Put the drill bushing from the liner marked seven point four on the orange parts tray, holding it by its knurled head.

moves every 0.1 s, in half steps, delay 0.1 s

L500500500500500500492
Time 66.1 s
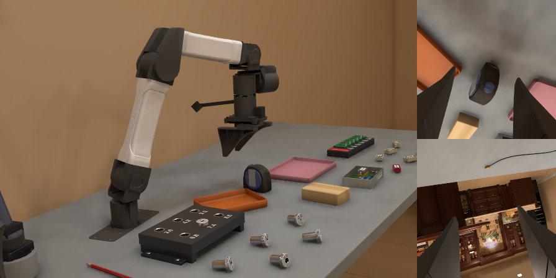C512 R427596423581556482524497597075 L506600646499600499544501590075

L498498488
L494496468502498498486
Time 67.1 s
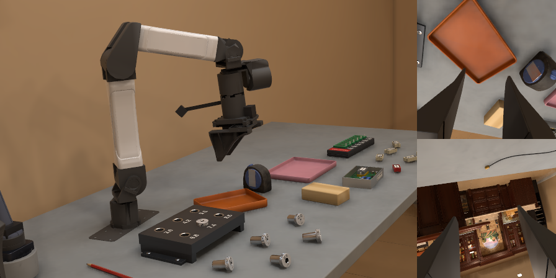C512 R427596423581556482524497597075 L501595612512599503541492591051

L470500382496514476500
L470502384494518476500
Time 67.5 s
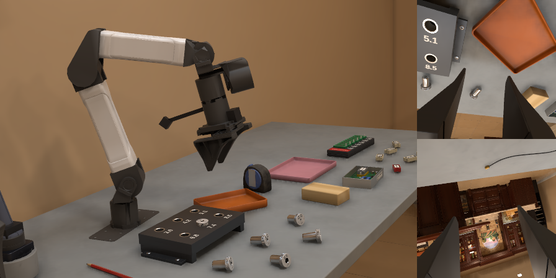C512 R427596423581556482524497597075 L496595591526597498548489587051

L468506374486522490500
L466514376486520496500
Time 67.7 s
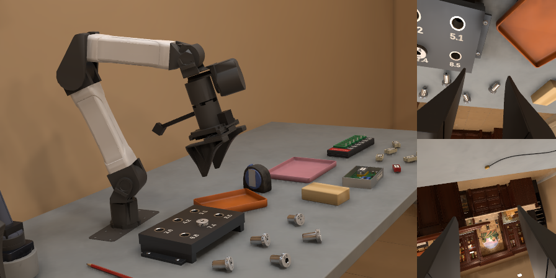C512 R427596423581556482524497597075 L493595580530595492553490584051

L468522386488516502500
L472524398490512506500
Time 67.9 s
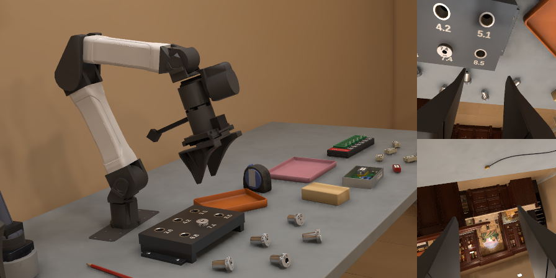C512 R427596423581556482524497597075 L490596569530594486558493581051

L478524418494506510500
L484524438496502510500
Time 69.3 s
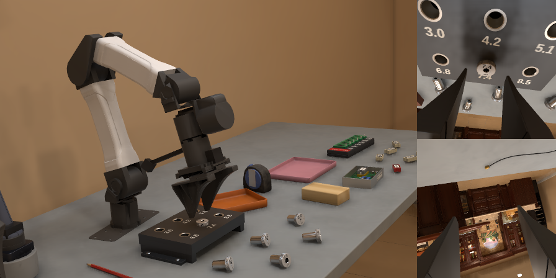C512 R427596423581556482524497597075 L487610553526595481561499579045

L506526496
L504516498
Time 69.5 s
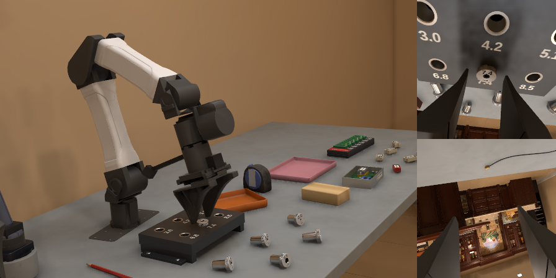C512 R427596423581556482524497597075 L487612553527594480561499579044

hold
hold
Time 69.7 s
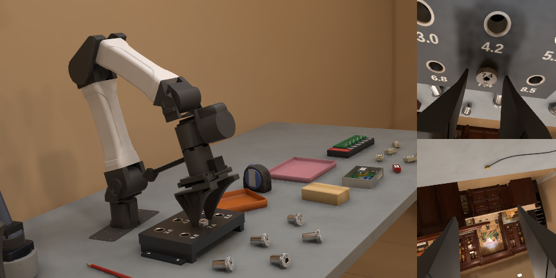C512 R427596423581556482524497597075 L488613552527594480561499579044

L498504500502500500460
L498504500502500502460
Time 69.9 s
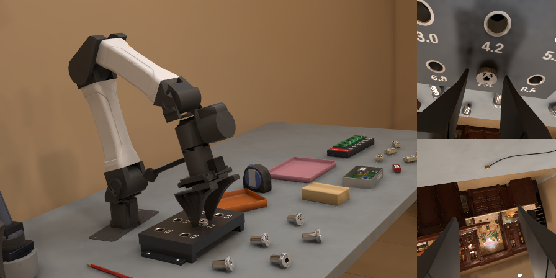C512 R427596423581556482524497597075 L488613552527594480561499579042

L498504502502500502469
hold
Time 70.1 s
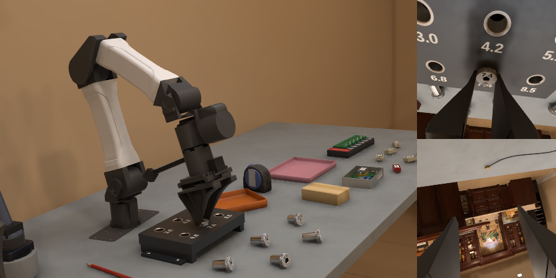C512 R427596423581556482524497597075 L488613552527594480561499579025

L498504500
L498500500
L498494500
L500484502
L500474502
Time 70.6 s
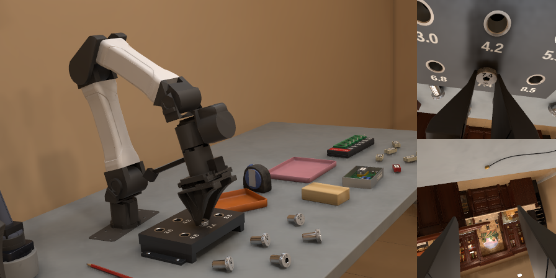C512 R427596423581556482524497597075 L488613552527594480561499579025

L500462502500502500500
L500452502
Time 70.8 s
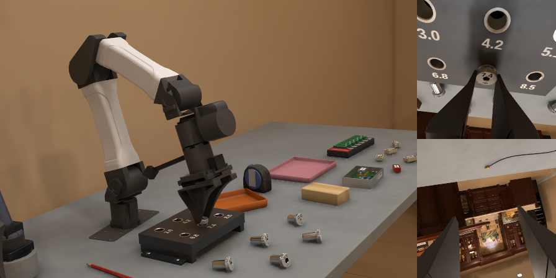C512 R427596423581556482524497597075 L488612552527594481561499579025

L502444508500494500500
L506442518500484500500
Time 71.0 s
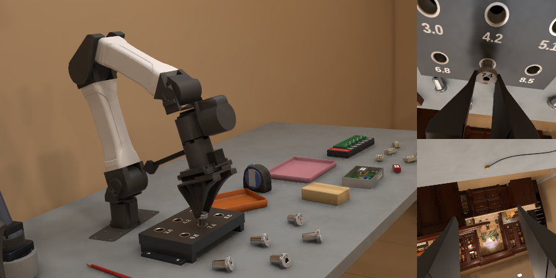C512 R427596423581556482524497597075 L488608553527594480561499579025

L514446540500470500500
L522454562500460498500
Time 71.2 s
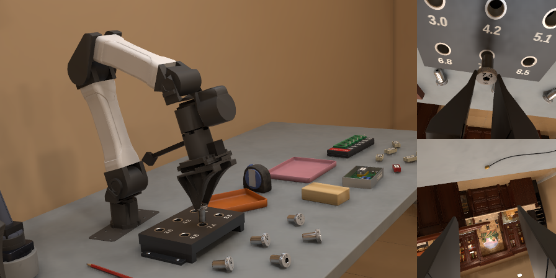C512 R427596423581556482524497597075 L488604554527595482559499581025

L528464582500454498500
L530470592498452498500
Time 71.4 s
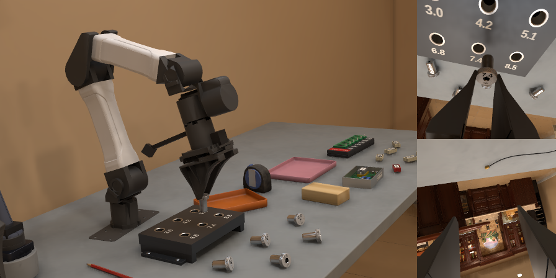C512 R427596423581556482524497597075 L490600558529595485550499587025

L534480600498452498500
L536490604498452496500
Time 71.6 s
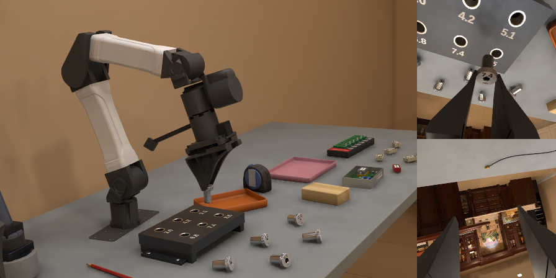C512 R427596423581556482524497597075 L492598566530595489537499593025

L536502610500452496500
L538510614500452498500
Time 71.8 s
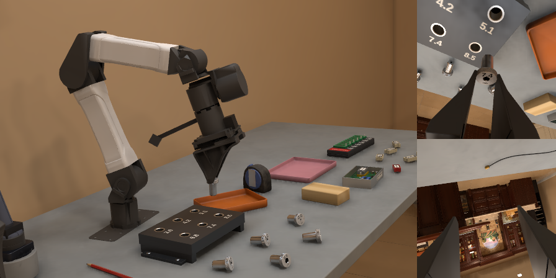C512 R427596423581556482524497597075 L495597575532595493524499597025

L536522614500450498500
L534532608500452500500
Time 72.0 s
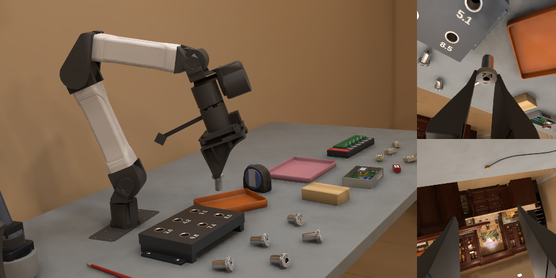C512 R427596423581556482524497597075 L499598585534594498510499600025

L528542594500454498500
L518552576498460500500
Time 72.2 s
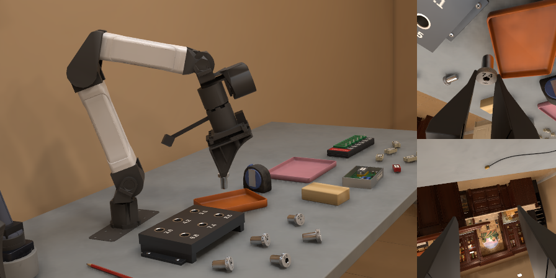C512 R427596423581556482524497597075 L502600594534594503495498600025

L510558554498466500500
L506554534498474500500
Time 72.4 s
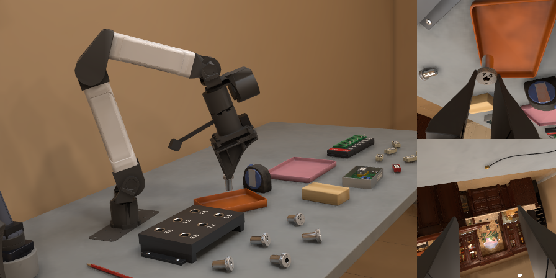C512 R427596423581556482524497597075 L504604601533594507483499598025

L504540518500484500500
L502524508
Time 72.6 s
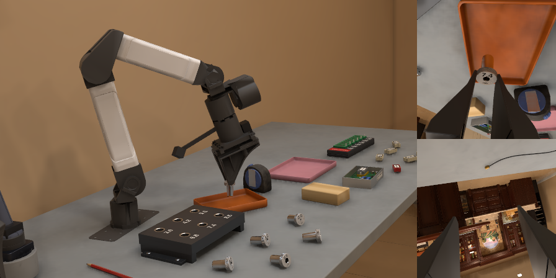C512 R427596423581556482524497597075 L504609604532594509475499597025

L502510504
hold
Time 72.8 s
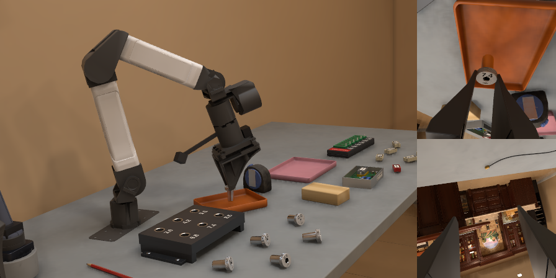C512 R427596423581556482524497597075 L504611605532594510472499596025

hold
L502508504
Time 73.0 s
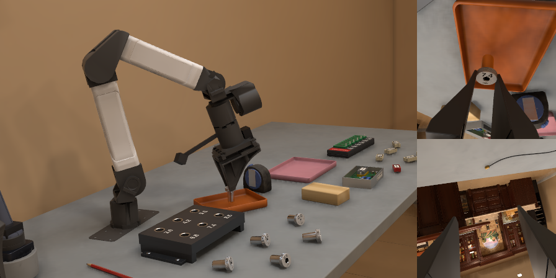C512 R427596423581556482524497597075 L505612605532594510472499596025

L502516504
L500522504
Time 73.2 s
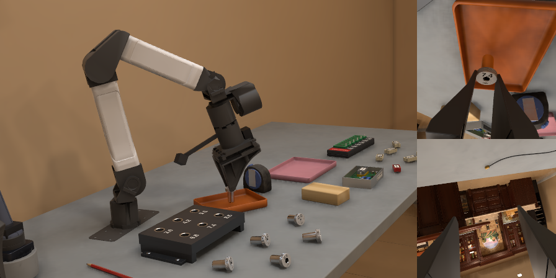C512 R427596423581556482524497597075 L505612605532594510472499596025

L500522504
L500518504
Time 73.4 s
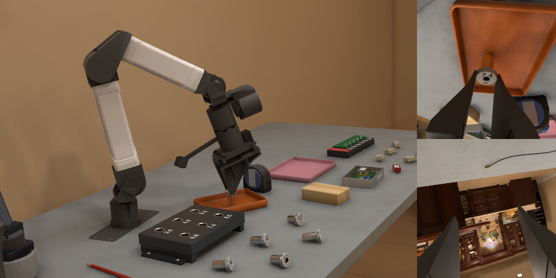C512 R427596423581556482524497597075 L504614605532594510472499596025

L502514504
L502510504
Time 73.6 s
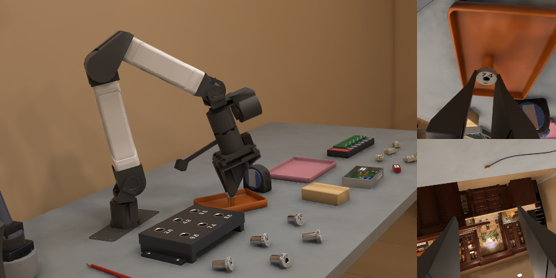C512 R427596423581556482524497597075 L504615605532594510472499596025

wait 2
L502510504500498498519
hold
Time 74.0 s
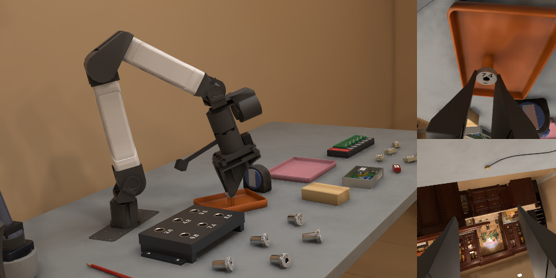C512 R427596423581556482524497597075 L504615605532594510472499596025

hold
hold
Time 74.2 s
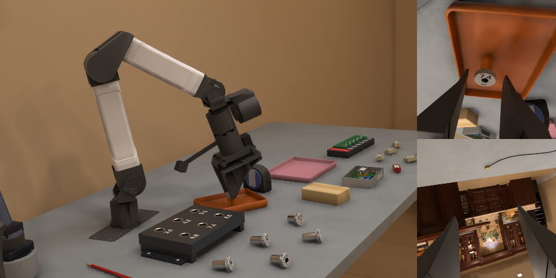C512 R427596423581556482524497597075 L504616606532594510471499596044

L500502502500500500506
L498490502
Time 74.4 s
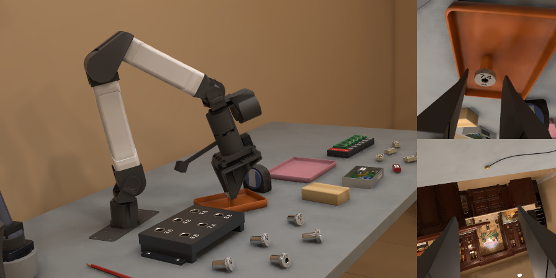C512 R427596423581556482524497597075 L504616606532594510471499596050

L494472500500500500510
L490440498
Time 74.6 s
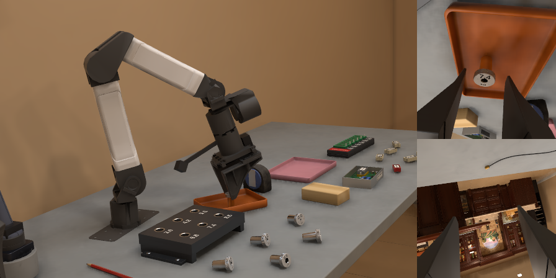C512 R427596423581556482524497597075 L504616606532594510471499596059

L488414498502500498510
L488398498
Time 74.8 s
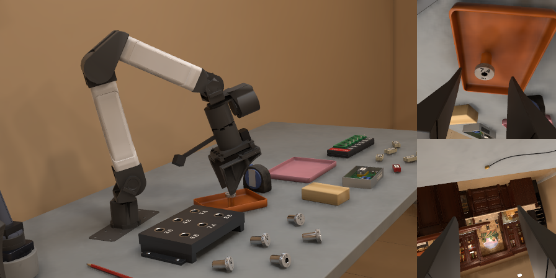C512 R427596423581556482524497597075 L503611605532594510471499596069

L486398498500500498505
L486414498
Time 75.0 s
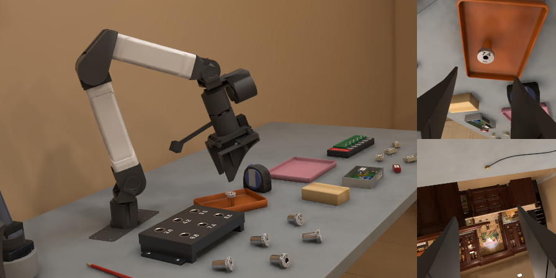C512 R427596423581556482524497597075 L502602605532594511471499596075

L486436498500500500500
L490462498
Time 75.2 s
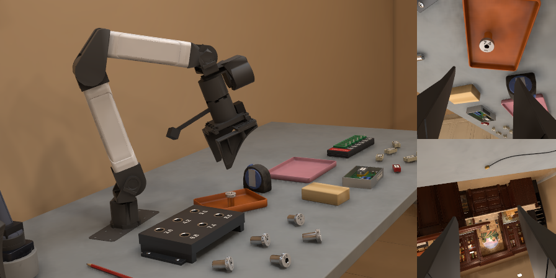C512 R427596423581556482524497597075 L501595605532594511471499596075

hold
hold
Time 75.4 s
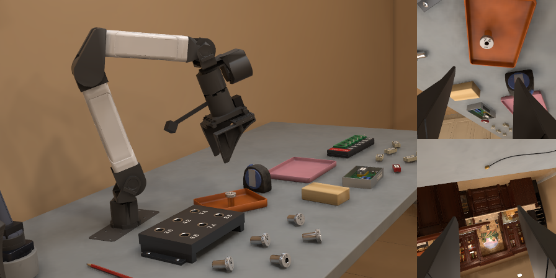C512 R427596423581556482524497597075 L500592605532594511471499596075

hold
hold
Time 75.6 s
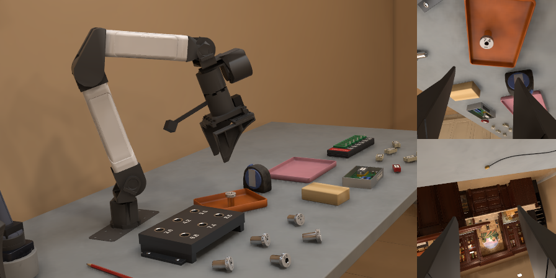C512 R427596423581556482524497597075 L500592605532594510471499596075

hold
hold
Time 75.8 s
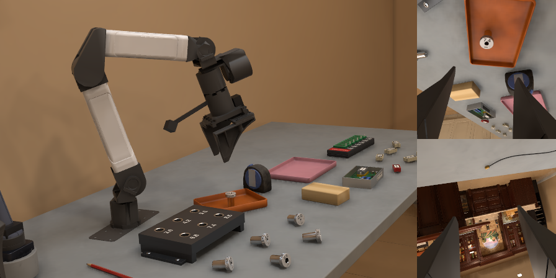C512 R427596423581556482524497597075 L500592605532594510471499596075

hold
hold
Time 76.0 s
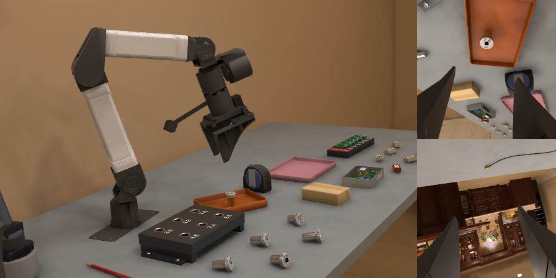C512 R427596423581556482524497597075 L500592605532594510471499596075

hold
hold
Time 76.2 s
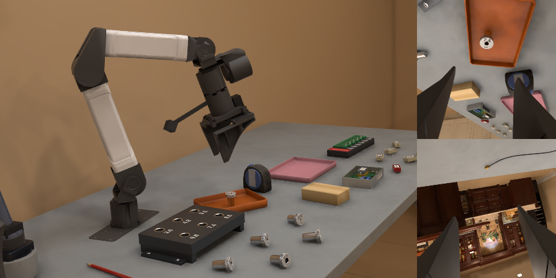C512 R427596423581556482524497597075 L500592605532594510471499596075

done
